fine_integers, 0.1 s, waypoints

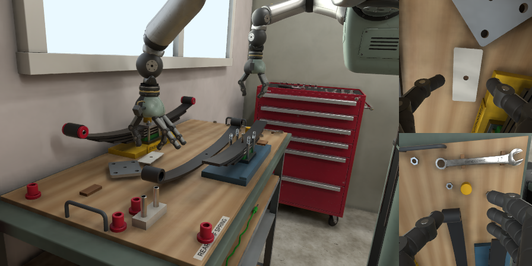R 457 -303 191, -1 -1 -100, -100 0 1, 54, tips 0 -37 145, 23 35 147, 0 35 146, -23 35 146. L 631 245 74, 0 1 -100, 99 11 0, 52, tips 0 36 145, 23 -103 129, 0 -34 147, -23 -103 129. Base. Camera 150 967 343, 39 -89 -26, -91 -41 5
45727,-30308,19076,22112,-22155,56,5392,0,-3674,14464,2303,3486,14660,0,3488,14649,-2303,3488,14635,63088,24473,7401,-20876,-23389,-91,5202,0,3584,14479,2303,-10299,12876,0,-3388,14679,-2303,-10293,12881,0,0,0

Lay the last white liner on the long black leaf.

45730,-30323,19074,22052,-22106,36,5511,0,-3716,14468,2303,3603,14663,0,3604,14652,-2303,3605,14639,63098,24447,7254,-20880,-23202,-175,5263,0,3675,14530,2303,-10289,12886,0,-3463,14650,-2303,-10284,12891,-32,-30,0
